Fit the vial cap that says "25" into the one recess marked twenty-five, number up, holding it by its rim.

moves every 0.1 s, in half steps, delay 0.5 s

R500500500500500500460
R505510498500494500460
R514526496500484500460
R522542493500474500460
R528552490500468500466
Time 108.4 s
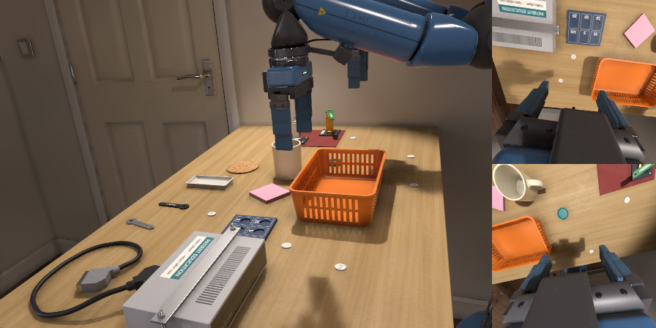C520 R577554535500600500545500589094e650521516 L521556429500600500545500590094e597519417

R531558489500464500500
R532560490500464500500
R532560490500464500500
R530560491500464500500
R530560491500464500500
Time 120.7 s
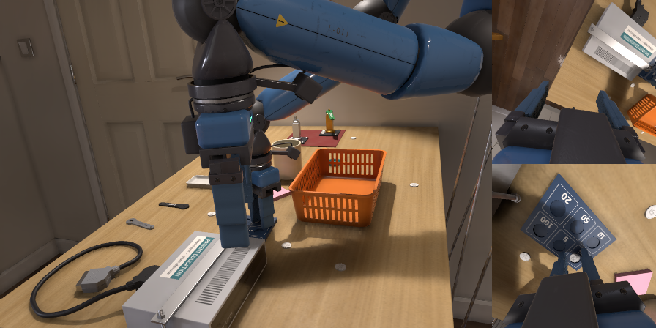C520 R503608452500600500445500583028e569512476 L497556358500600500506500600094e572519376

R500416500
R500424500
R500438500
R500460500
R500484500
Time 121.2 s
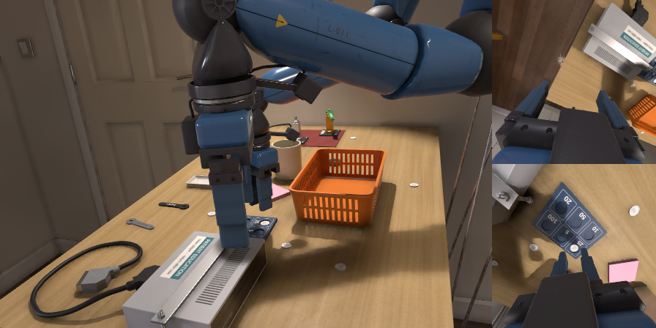C520 R503593453500600500445500583028e576517479 L497556358500600500506500600094e572519376

hold
hold
hold
hold
hold
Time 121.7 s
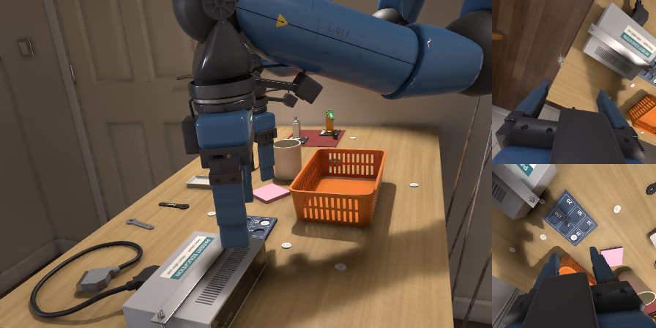C520 R503580453500600500445500583060e578518480 L497556358500600500506500600094e572519376

hold
hold
hold
hold
hold
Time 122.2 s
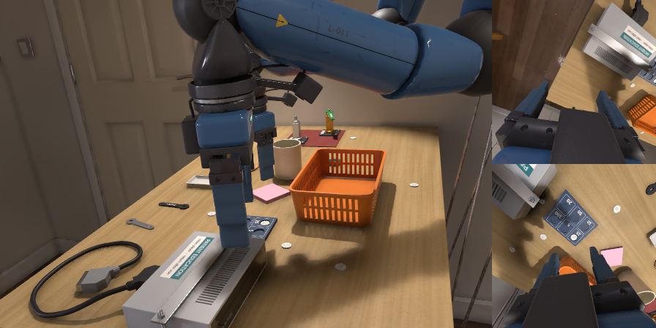C520 R503580453500600500445500583060e578518480 L497556358500600500506500600094e572519376

hold
hold
hold
hold
hold
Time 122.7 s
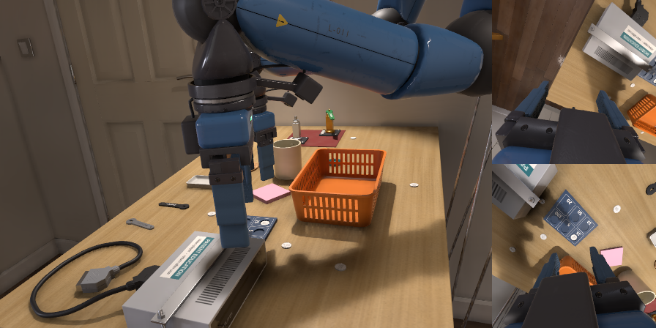C520 R503580453500600500445500583060e578518480 L497556358500600500506500600094e572519376

done
